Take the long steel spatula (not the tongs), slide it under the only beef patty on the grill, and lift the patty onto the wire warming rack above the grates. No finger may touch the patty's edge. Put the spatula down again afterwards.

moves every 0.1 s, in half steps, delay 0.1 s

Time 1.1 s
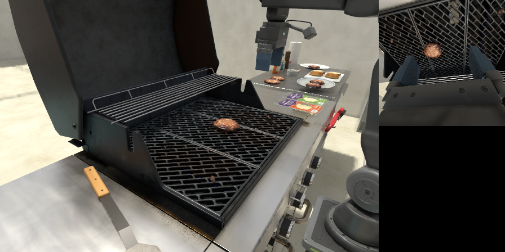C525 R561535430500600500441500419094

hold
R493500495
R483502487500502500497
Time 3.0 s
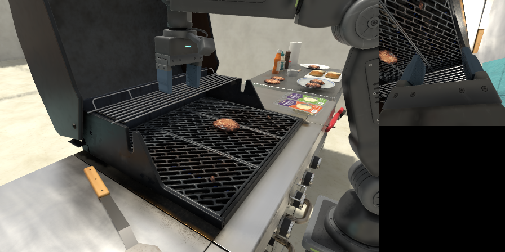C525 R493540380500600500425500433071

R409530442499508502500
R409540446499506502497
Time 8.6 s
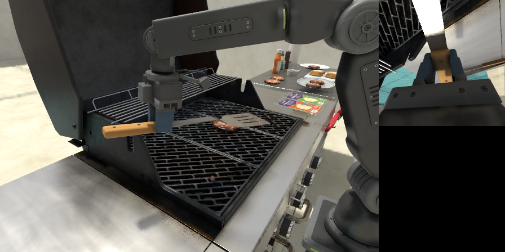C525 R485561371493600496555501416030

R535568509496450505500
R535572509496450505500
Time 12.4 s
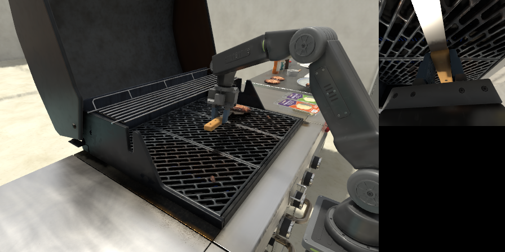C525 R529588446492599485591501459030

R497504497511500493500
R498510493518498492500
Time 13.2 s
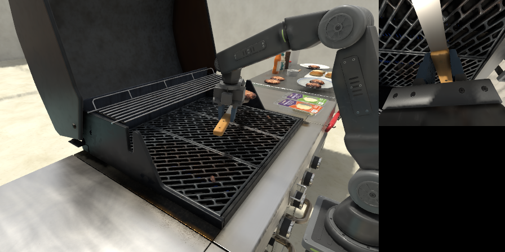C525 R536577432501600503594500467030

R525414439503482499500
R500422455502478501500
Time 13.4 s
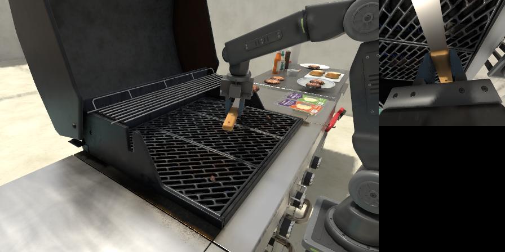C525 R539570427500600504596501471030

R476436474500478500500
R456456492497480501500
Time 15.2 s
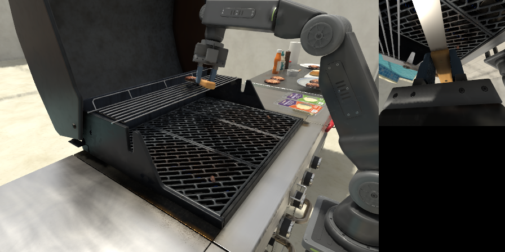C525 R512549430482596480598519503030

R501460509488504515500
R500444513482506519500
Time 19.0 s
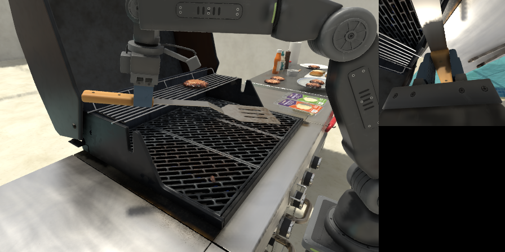C525 R474547373488599509512510401030

R446566480493552495500
R441574482493552497500
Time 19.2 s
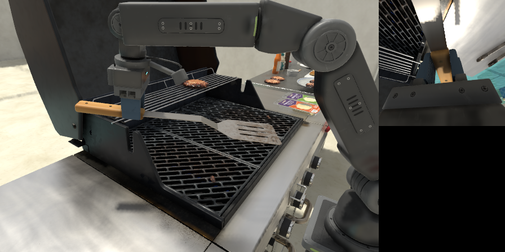C525 R468553370492599508493508401030

R437578485493552497500
R437582487493552497500
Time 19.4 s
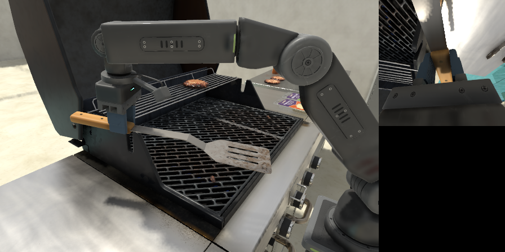C525 R462562368495600507474505404030

R438584489492550499500
R444592496494550500500
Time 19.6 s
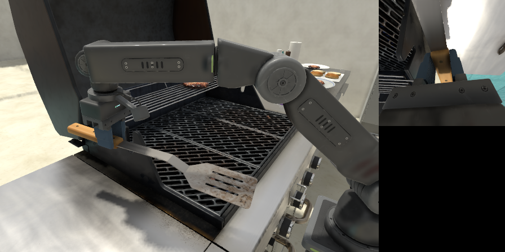C525 R453573367498600504452502413030

R452600501494548500500
R464606510496542500500
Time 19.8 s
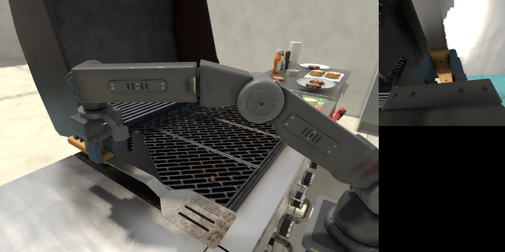C525 R449581367498600503440502420030

R476604519497536501500
R486594520498528499500
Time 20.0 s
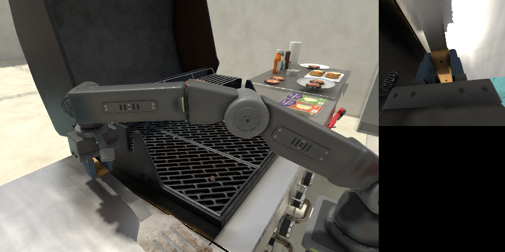C525 R446592368499600502429500430030

R492580514498520499500
R497556507498510499500
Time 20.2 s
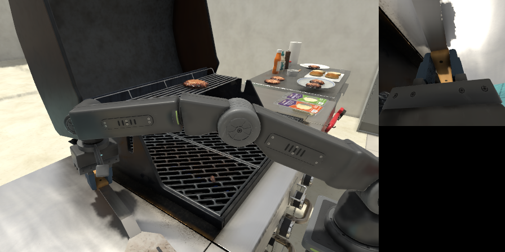C525 R444604370499600501421500438030

R499534504
R499514502
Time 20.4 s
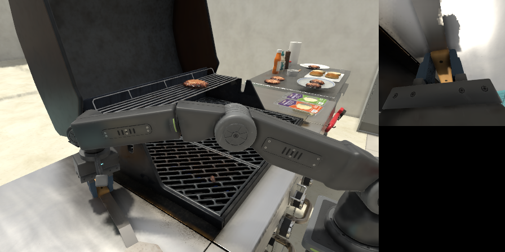C525 R444608371500600500420500440030

hold
R498500499503500503500
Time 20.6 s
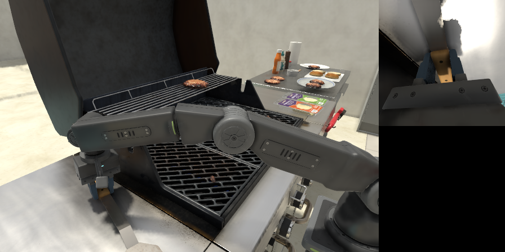C525 R445609371500600499420500440030

hold
hold
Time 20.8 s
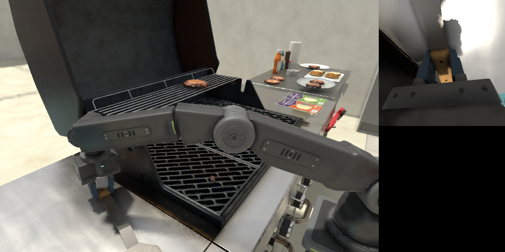C525 R444609371500600500420500440030

R497500501502502501522
hold
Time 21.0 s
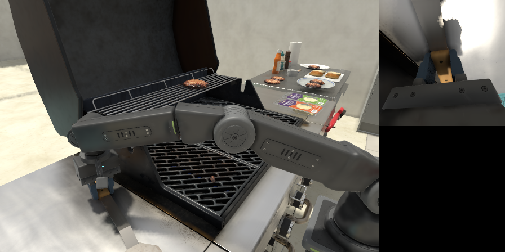C525 R444609371500600500420500440030

hold
hold
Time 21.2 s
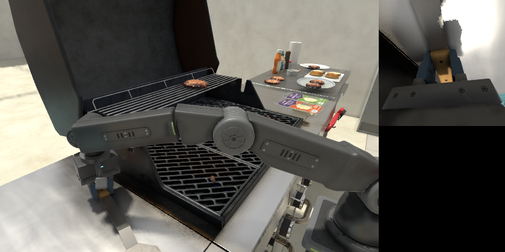C525 R444609371500600500420500440030

hold
hold
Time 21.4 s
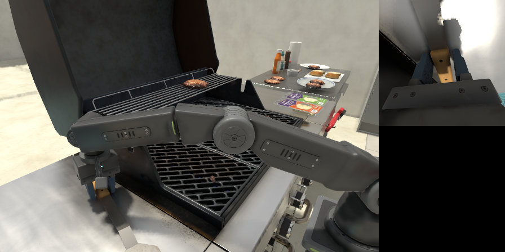C525 R444609371500600500420500440045

hold
hold
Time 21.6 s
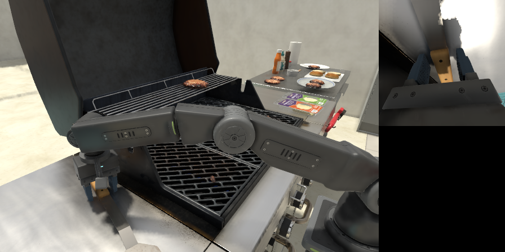C525 R444609371500600501420500440052

R503496499500500500504
R503486499
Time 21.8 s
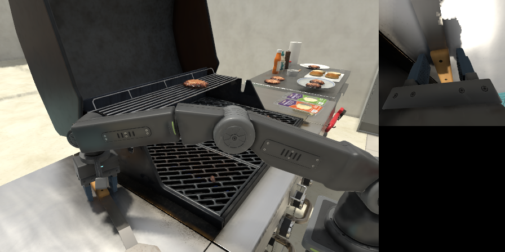C525 R444609371500600501420500440052

R503470497500500500514
R506452496
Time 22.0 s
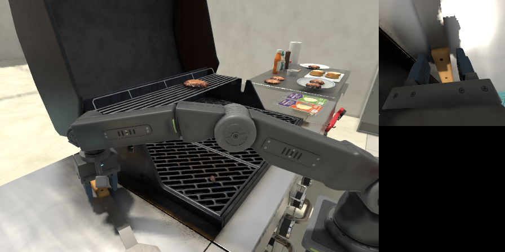C525 R445607371500600501420500440052

R510434495500500500524
R513422494
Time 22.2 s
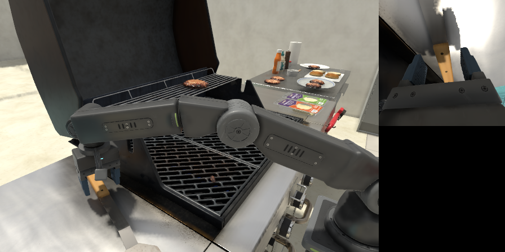C525 R445601370499600501420500440070

R512420492500500500516
R512426492
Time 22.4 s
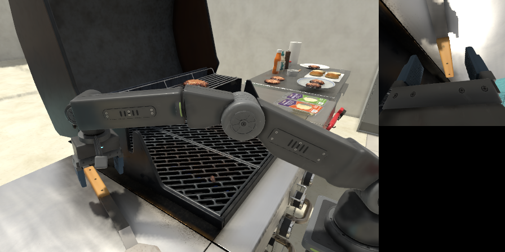C525 R447592369499600501420500440085

R508444495500500500505
R505464498
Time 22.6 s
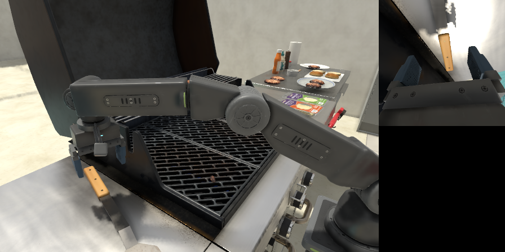C525 R448585369499600501420500440094

R503480497
hold
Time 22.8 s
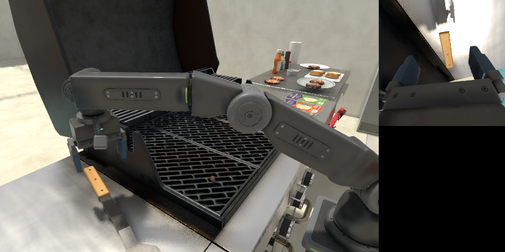C525 R448582368499600501420500440094

hold
hold
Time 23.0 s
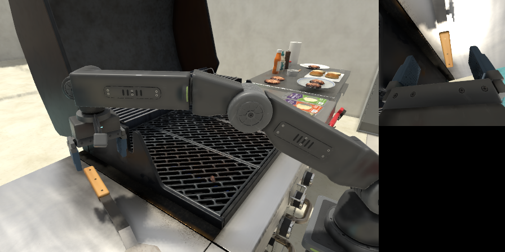C525 R448581368499600501420500440094

hold
hold
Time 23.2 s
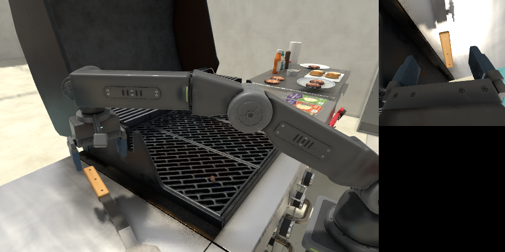C525 R448581368499600501420500440094

hold
hold
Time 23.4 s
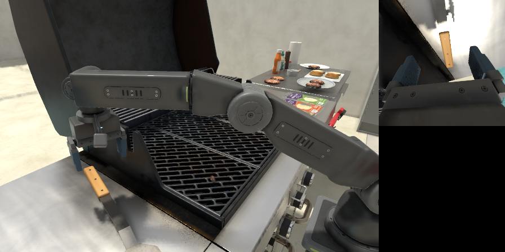C525 R448581368499600501420500440094

hold
hold
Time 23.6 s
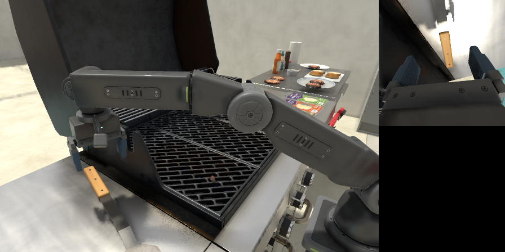C525 R448581368499600501420500440094

hold
hold
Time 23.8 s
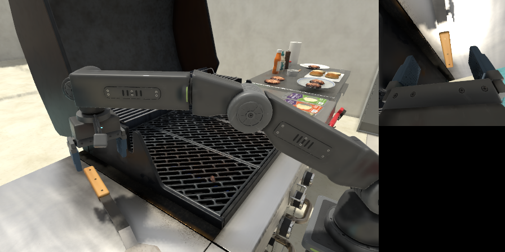C525 R448581368499600501420500440094

hold
hold
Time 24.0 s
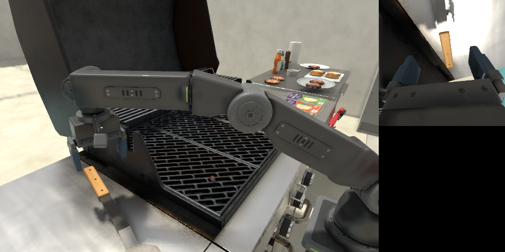C525 R448581368499600501420500440094

hold
hold
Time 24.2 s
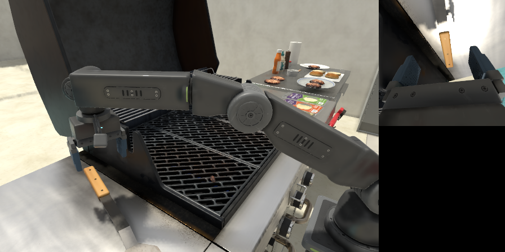C525 R448581368499600501420500440094

hold
hold
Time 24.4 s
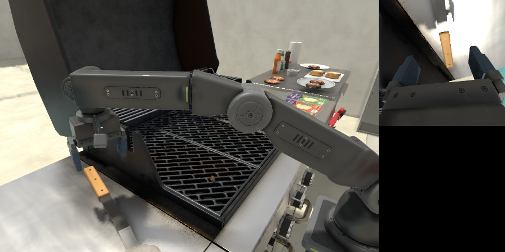C525 R448581368499600501420500440094

done
